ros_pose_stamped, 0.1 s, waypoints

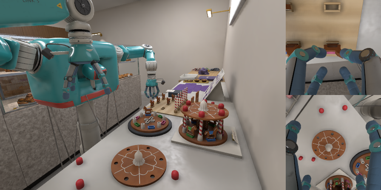R 334 -246 1136, 0 0 -100, 0 100 0, 126, tips 0 -73 123, 72 0 123, 0 72 123, -72 0 123. L 276 349 943, -1 0 -100, 64 -77 0, 35, tips 0 24 122, 24 0 122, 0 -25 122, -24 0 122. Base. Camera 671 -537 1224, -45 85 -27, 89 45 -5
right_pose: {position: {x: 0.3343, y: -0.2460, z: 1.1361}, orientation: {x: 0.000, y: 1.000, z: -0.002, w: 0.001}}
right_gripper: {position: 0.1261}
right_thumb: {thumb_x: 0.0000, thumb_y: -0.0726, thumb_z: 0.1232}
right_index: {index_x: 0.0724, index_y: 0.0000, index_z: 0.1233}
right_middle: {middle_x: 0.0000, middle_y: 0.0724, middle_z: 0.1233}
right_ring: {ring_x: -0.0724, ring_y: 0.0000, ring_z: 0.1233}
left_pose: {position: {x: 0.2763, y: 0.3492, z: 0.9425}, orientation: {x: 0.940, y: 0.342, z: -0.005, w: 0.000}}
left_gripper: {position: 0.0351}
left_thumb: {thumb_x: 0.0000, thumb_y: 0.0239, thumb_z: 0.1225}
left_index: {index_x: 0.0244, index_y: 0.0000, index_z: 0.1221}
left_middle: {middle_x: 0.0000, middle_y: -0.0246, middle_z: 0.1223}
left_ring: {ring_x: -0.0245, ring_y: 0.0000, ring_z: 0.1223}
base: {forward: 0.0000, left: 0.0000, turn_left: 0.000}

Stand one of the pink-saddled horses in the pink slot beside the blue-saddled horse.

right_pose: {position: {x: 0.3345, y: -0.2459, z: 1.1364}, orientation: {x: 0.000, y: 1.000, z: 0.000, w: -0.001}}
left_pose: {position: {x: 0.2763, y: 0.3492, z: 0.9175}, orientation: {x: 0.939, y: 0.345, z: -0.003, w: 0.001}}
left_gripper: {position: 0.0304}
left_thumb: {thumb_x: 0.0000, thumb_y: 0.0207, thumb_z: 0.1205}
left_index: {index_x: 0.0204, index_y: 0.0000, index_z: 0.1211}
left_middle: {middle_x: 0.0000, middle_y: -0.0196, middle_z: 0.1213}
left_ring: {ring_x: -0.0195, ring_y: 0.0000, ring_z: 0.1213}
base: {forward: 0.0003, left: 0.0001, turn_left: -0.001}
